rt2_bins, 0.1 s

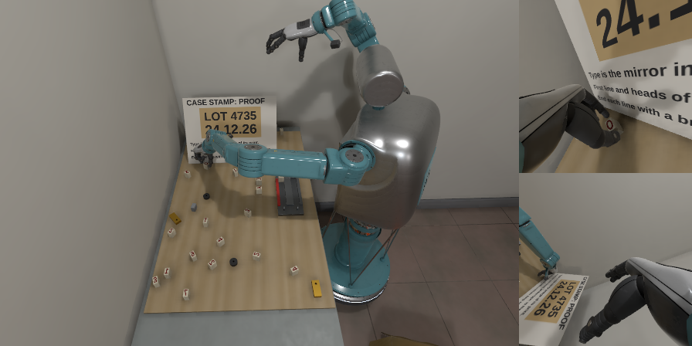R 444 66 523, 44 -12 -89, 76 58 30, 96, tips 15 -12 123, 21 106 124, 4 106 125. L 708 291 44, 0 0 -100, -100 -7 0, 19, tips 16 -23 125, 16 -70 126, 7 -44 74. Base. Camera -33 900 925, 41 -57 -72, -82 -57 -1

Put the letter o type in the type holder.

0 128 128 128 128 128 128 0 128 128 128 128 128 128 128 128 128 128 128 127 128 128 128 225 128 127 128 128 129 128 128 128 128 128 128 128
